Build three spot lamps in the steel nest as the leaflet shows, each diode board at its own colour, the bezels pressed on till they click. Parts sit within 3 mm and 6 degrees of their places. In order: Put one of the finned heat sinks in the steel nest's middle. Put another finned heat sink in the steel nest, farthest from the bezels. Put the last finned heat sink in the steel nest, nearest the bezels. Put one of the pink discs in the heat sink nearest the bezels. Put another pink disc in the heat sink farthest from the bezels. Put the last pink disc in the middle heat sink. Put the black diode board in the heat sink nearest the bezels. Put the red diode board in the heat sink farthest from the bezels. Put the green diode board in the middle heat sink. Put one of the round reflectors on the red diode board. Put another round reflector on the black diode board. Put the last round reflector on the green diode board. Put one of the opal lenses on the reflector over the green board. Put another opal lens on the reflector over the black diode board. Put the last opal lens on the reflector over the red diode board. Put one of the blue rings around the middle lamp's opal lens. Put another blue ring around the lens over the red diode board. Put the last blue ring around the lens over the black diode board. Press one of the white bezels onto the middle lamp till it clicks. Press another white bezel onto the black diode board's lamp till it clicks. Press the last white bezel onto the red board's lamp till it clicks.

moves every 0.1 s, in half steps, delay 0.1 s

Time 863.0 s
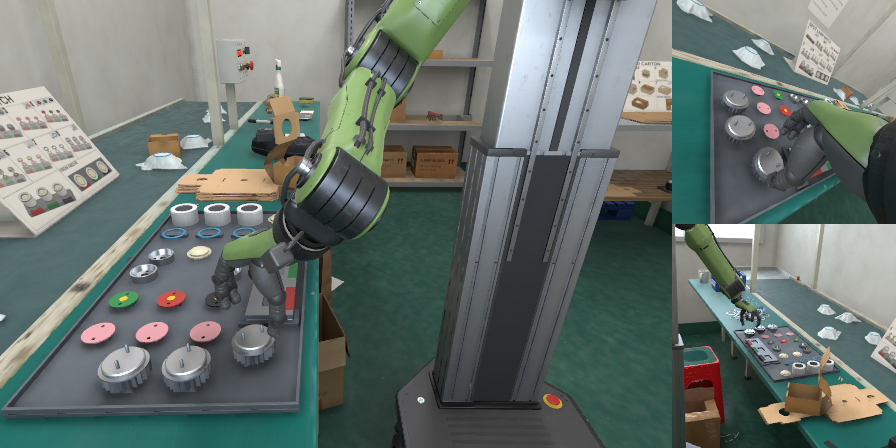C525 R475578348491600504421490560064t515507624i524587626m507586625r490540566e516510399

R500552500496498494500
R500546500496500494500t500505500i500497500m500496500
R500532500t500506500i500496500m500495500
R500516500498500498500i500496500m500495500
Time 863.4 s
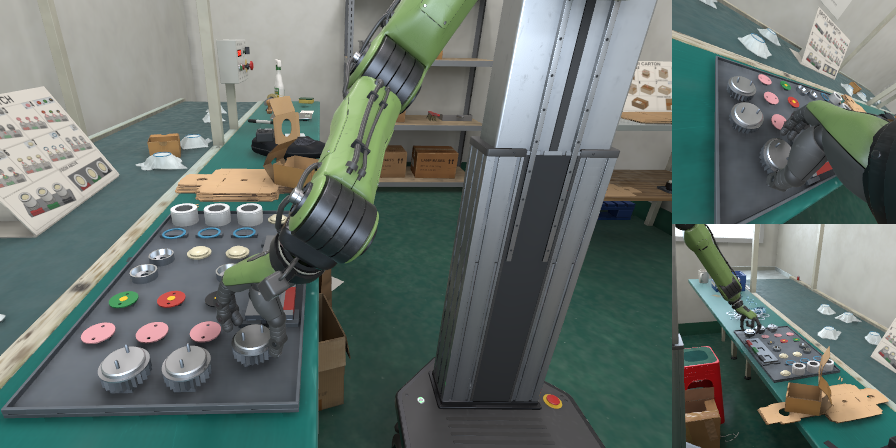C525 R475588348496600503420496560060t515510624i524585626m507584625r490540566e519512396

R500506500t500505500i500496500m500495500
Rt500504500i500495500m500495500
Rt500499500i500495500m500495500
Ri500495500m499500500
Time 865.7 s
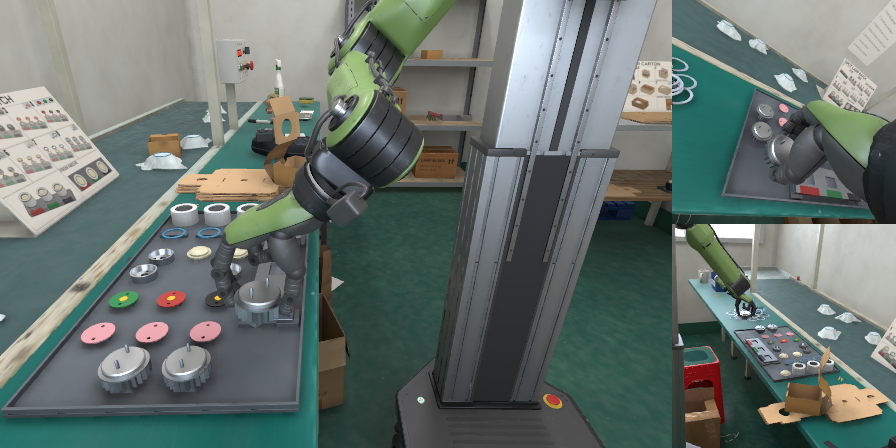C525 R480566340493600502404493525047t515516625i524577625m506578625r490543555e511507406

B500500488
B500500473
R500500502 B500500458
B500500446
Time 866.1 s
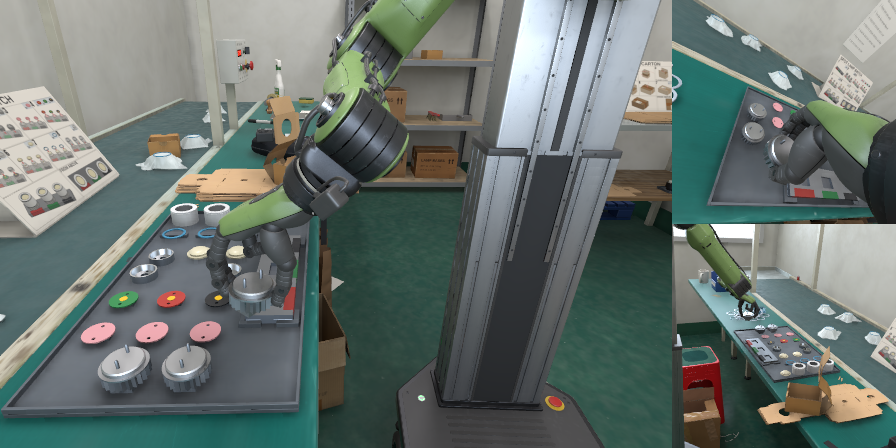C525 R474566349493600503406492532047t515516625i524577625m506578625r490543555e510507413

R498500504 B500500437
B500500429
B500500425
B500500425
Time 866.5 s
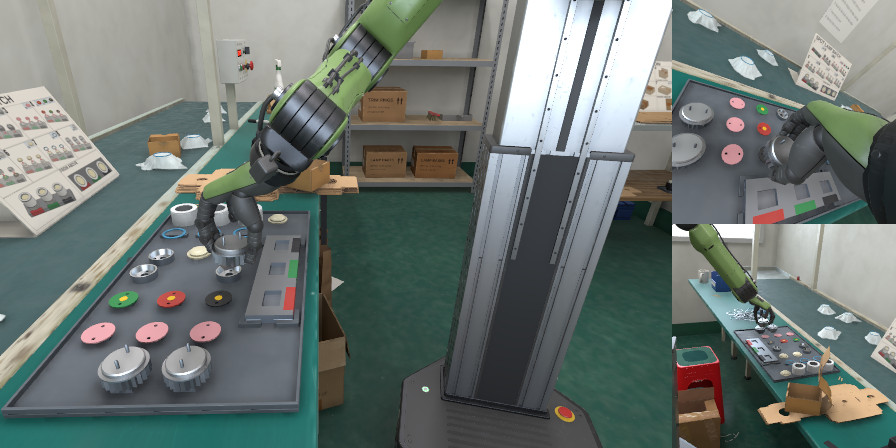C525 R462566378493600504414492550047t515516625i524577625m506578625r490543555e510507433

B500500427
R502498500 B500500431
B500500439
B500500450
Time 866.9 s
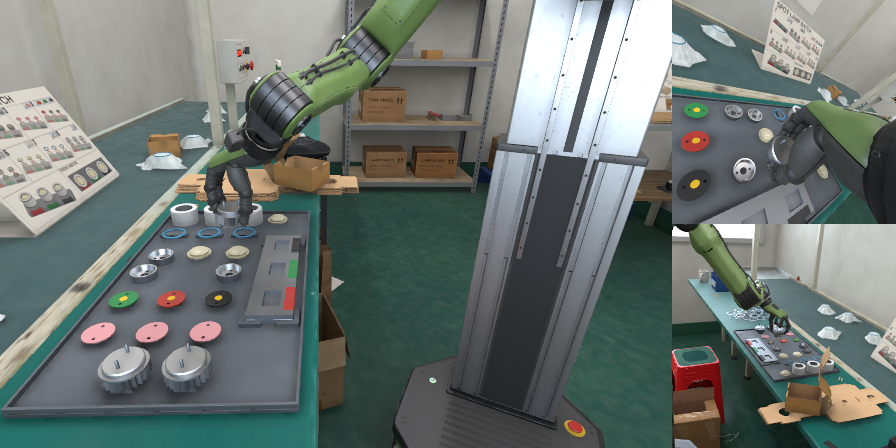C525 R456566408494600505426492567047t515516625i524577625m506578625r490543555e515507452

R500498498 B500500462
B500500475
R500498498 B500500489
R500498496
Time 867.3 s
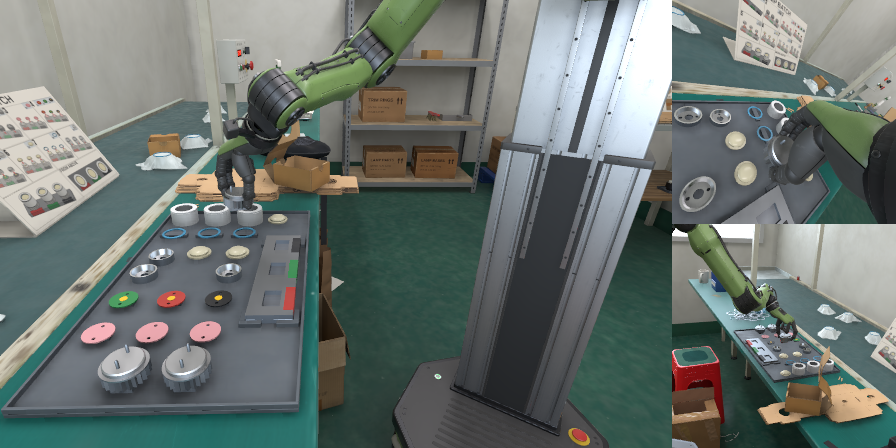C525 R456566421495600505432492573047t515516625i524577625m506578625r490543555e518507460

Rt501533491
hold
hold
hold
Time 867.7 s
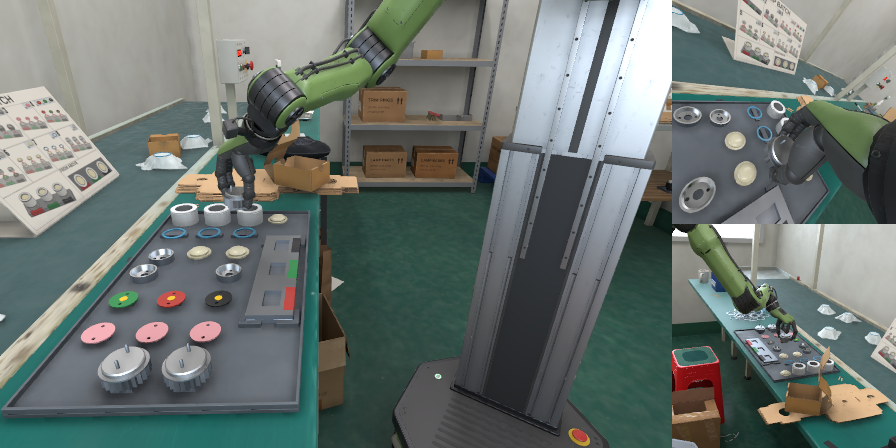C525 R456566420495600505432493573047t515516625i524577625m506578625r490543555e517507459

R500504500
R500516500e500518500
R502534498e500536500
R502548498e500548500
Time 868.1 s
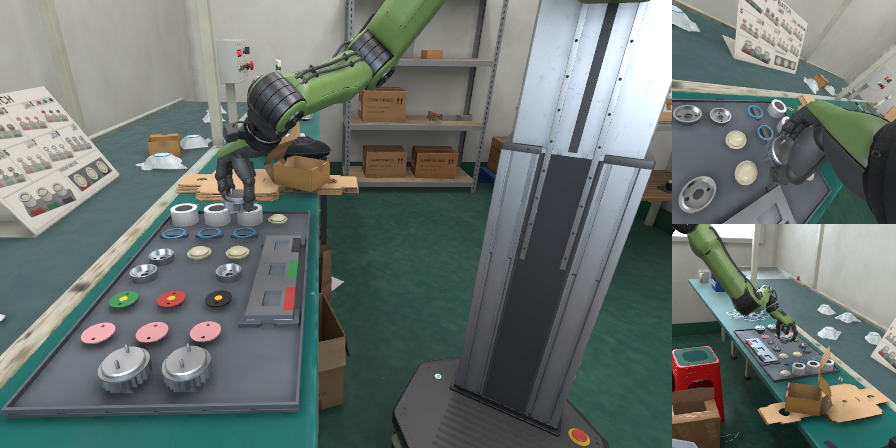C525 R456570420495600505432493573047t514516625i524577625m506578625r490543555e517511459

R500552498e502548498
R500548500e500546498
R500538498e498544500
R500522498e498528500
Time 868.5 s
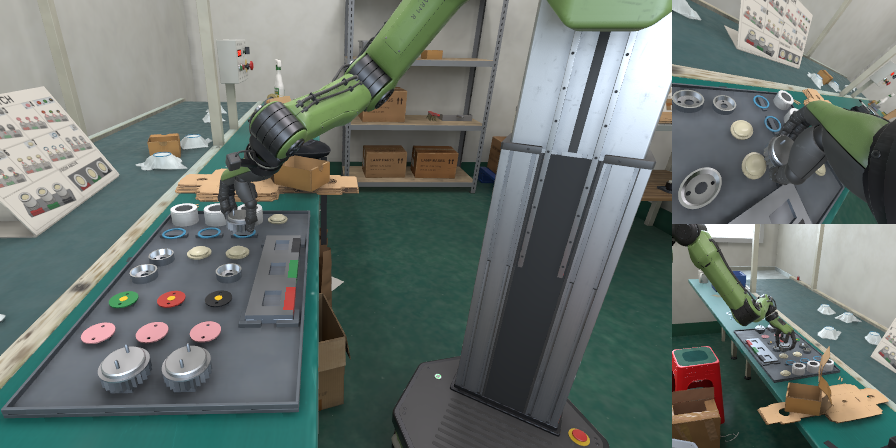C525 R456580420495600505432493573047t514516625i524577625m506578625r490543555e517521459

hold
Rt503533491
hold
hold
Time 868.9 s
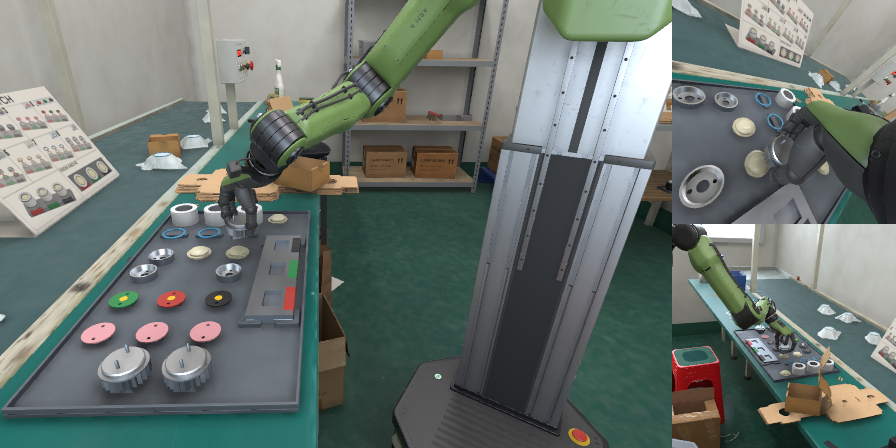C525 R456581420495600505432493573047t515516625i524577625m506578625r490543555e517522459

R511500491498486498500
R519498481498472496500
R524496475498464496500
R524496475496464498500
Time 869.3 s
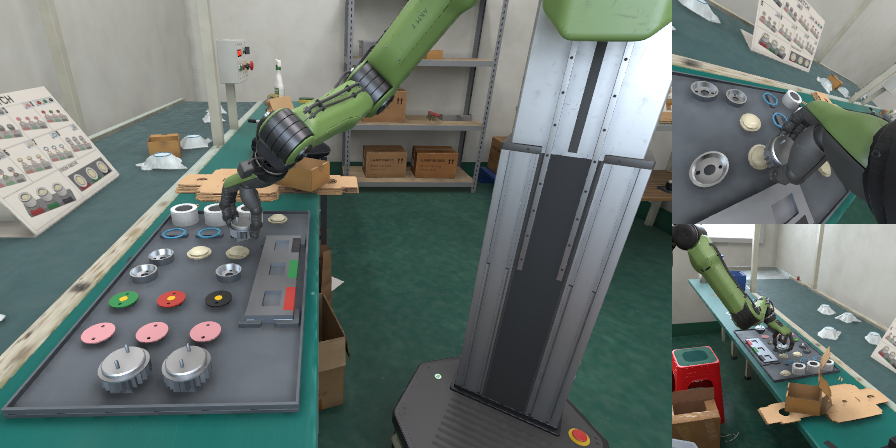C525 R459581417496600504420495560047t515516625i524577625m506578625r490543555e519522463

R522498475496464498500
R522500473498464496500
R522500471498464496500
R524500473498466498500
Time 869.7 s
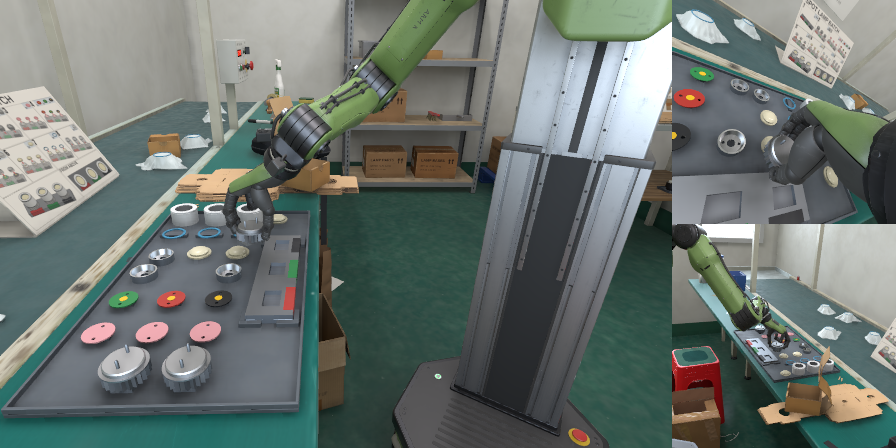C525 R463580411497600501407497537047t515516625i524577625m506578625r490543555e521521467

R524498473500466498500
R524500473500464498500
R524500473500464500500
R524502475500464500500
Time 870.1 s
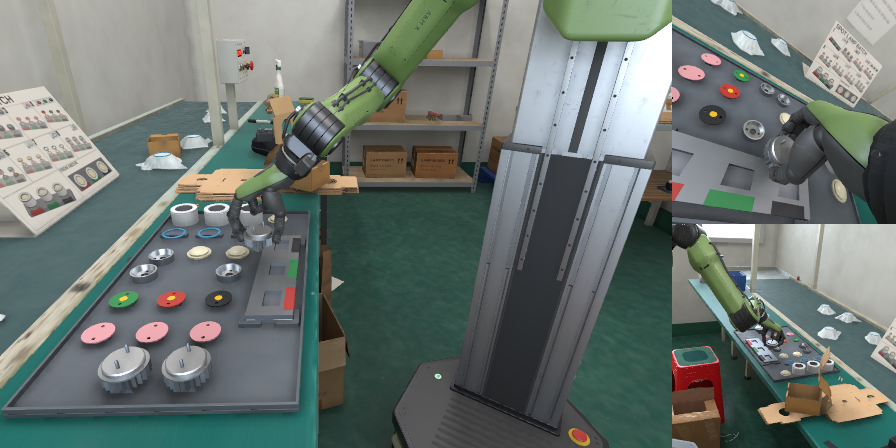C525 R468580406498600501401498512047t515516625i524577625m506578625r490543555e523520470

R524502473500464500500
R524504473500466500500
R524504473500466502500
R524506473500464502500
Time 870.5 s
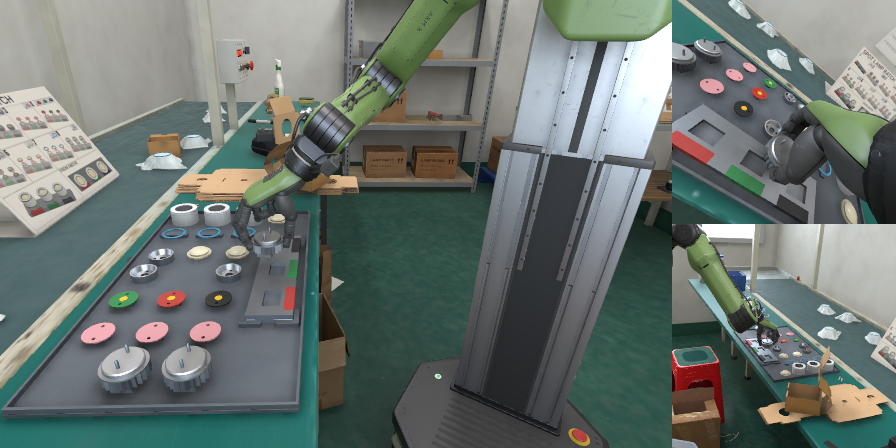C525 R472580400497600501401497486047t515516625i524577625m506578625r490543555e526520472

R521514477502468502500
R519520481502474500500t504533491m500483496
R511514489500484500500
hold
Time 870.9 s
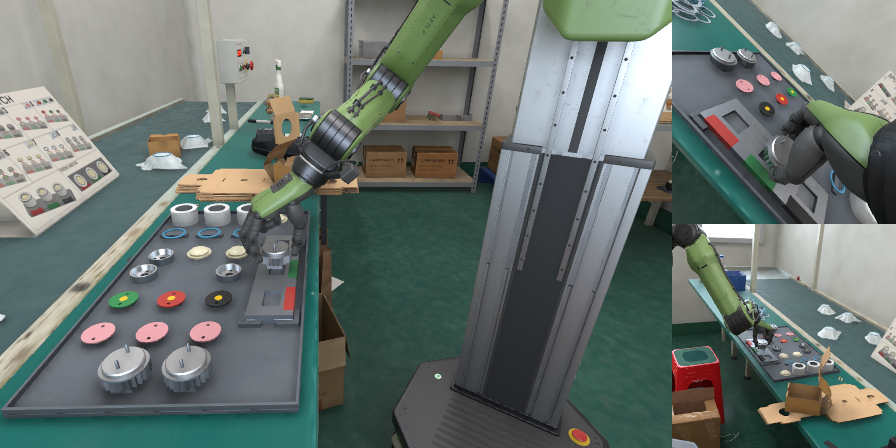C525 R476583397496600501405497468047t516516625i524577625m506578626r490543555e529522472

hold
hold
hold
R502500500
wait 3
R500502500
R500506500504496500500
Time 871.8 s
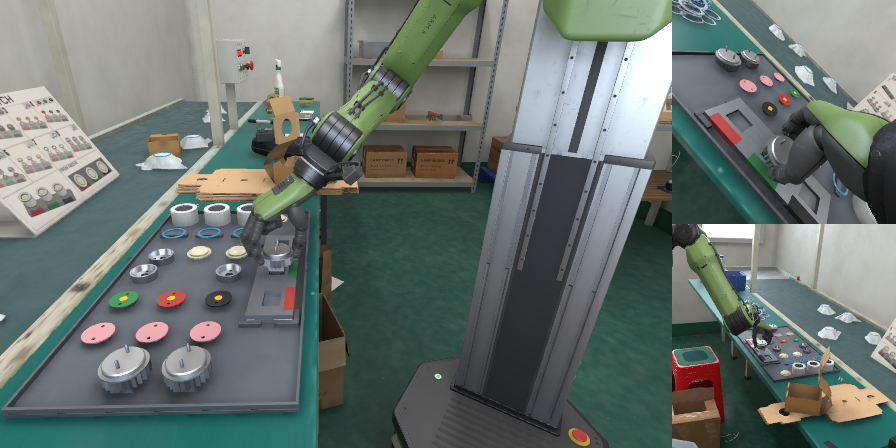C525 R476584397496600501406497467047t516516625i524577625m506578626r490543555e529522472

R498508500
R498510500502498500500
R500512500
R500512500500500498500
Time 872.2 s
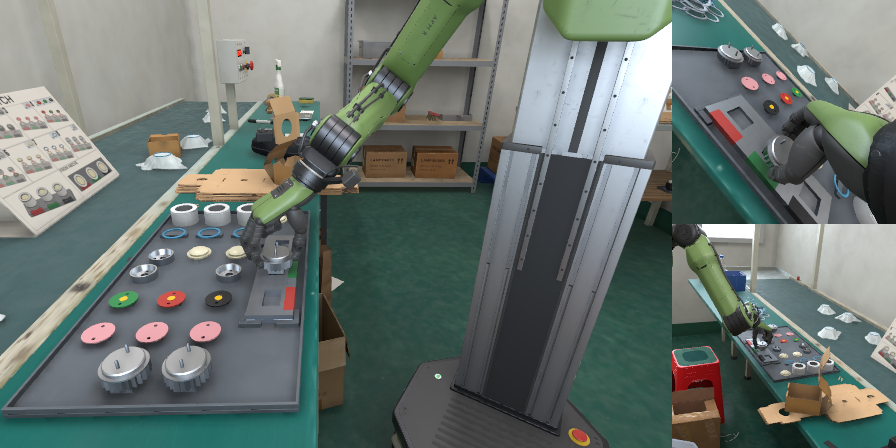C525 R476586397496600503406497465047t516516625i524577625m506578626r490543555e530523471

R500508500t501517497i499492499m500491498
R500504500t500499500i500499500m500499500
Rt500499500i500502500m500501500
Rt500498500i500503500m500503500
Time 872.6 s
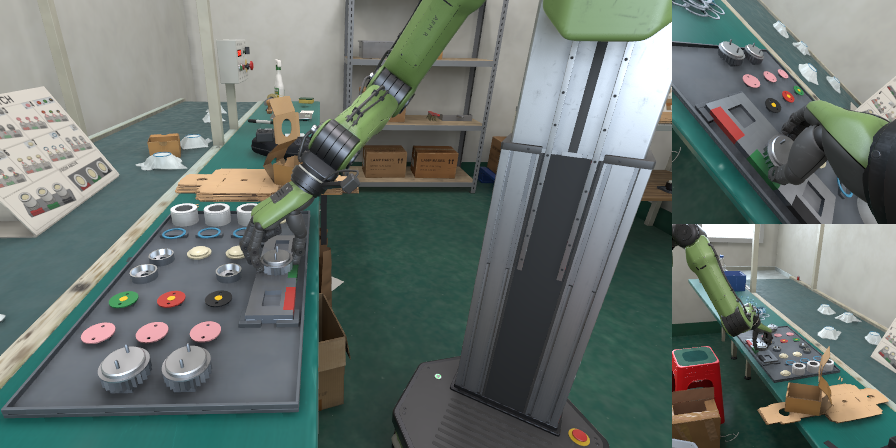C525 R476587397497600502406498465049t516514625i524578626m506578626r490543555e530524471

Rt500497500i500504500m500504500
Rt500492500i500507500m500508500r500499503
Ri500507500r500498506
Rt499496500i500504500m500504500r500497507
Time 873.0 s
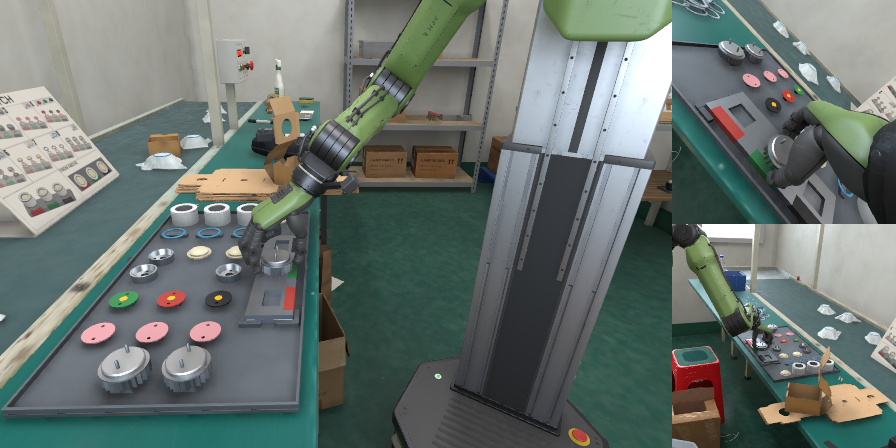C525 R476587397497600503406498466064t516507625i524585626m506586626r490542558e530524471

Rr500498506
Rr500500505
hold
Rt500501500
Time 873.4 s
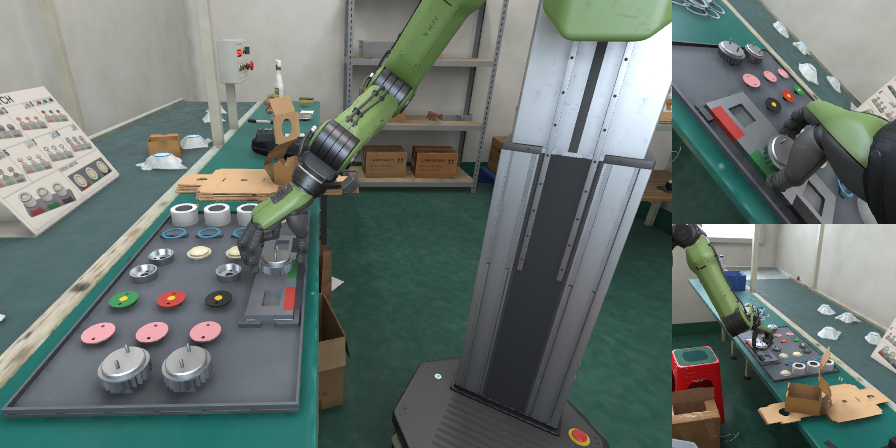C525 R476587397497600503406498466066t515506625i524587626m506587626r490540565e530524471

Rr500500501
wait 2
R498468496500498504500t500502500i499499500m500498499
R495436490502498508500t500508500i499496500m500496499r500500498
R486420471501498510500t500503500i500499500m500498500r500500499
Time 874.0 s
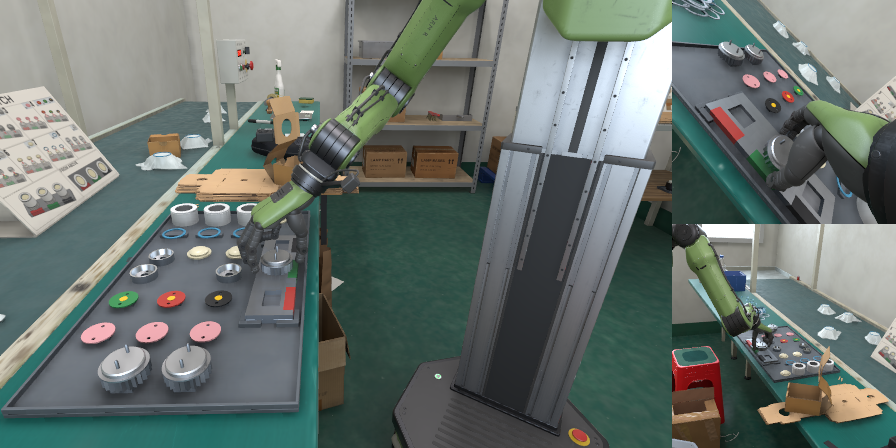C525 R475583396495600502407496465063t515508625i524586626m506586625r490540566e528521472

R473422450501498512500t500498500i500501500m500501500r500500501
R458440429503496510500r500500501
R449466417504496504500r500500501
R443488410504496500500
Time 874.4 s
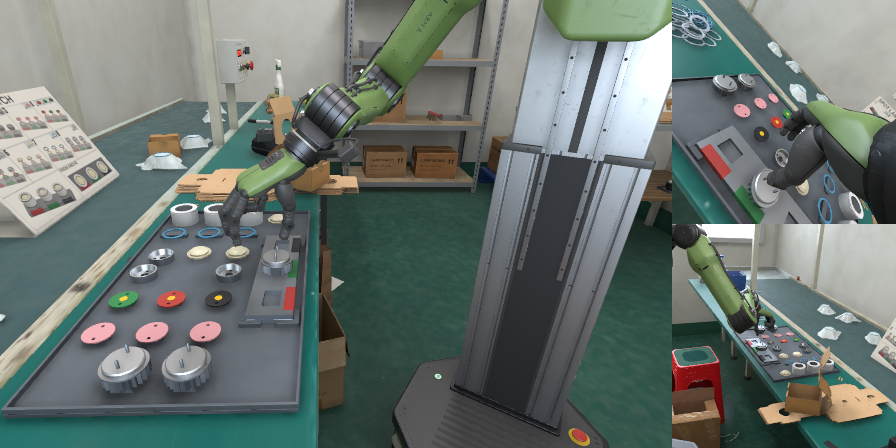C525 R469569385488599504408490463063t515508625i524586626m506586625r490540566e523526459

R439500408502494498500
R439510408500494496500
R441518410498494496500
R441524412496494496500
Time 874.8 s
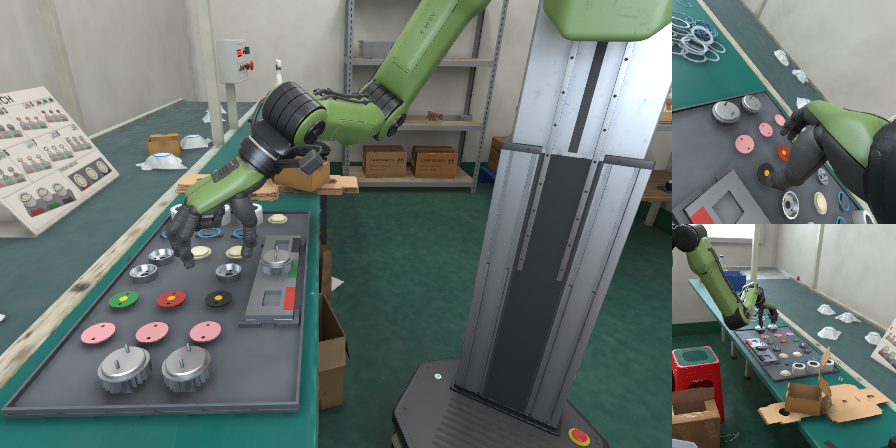C525 R456570365490599505409493459064t515507625i523586626m506586625r490540566e520530434

R441526414496494496500
R441530414496494496500
R443532418494494496500
R454528431494496496500
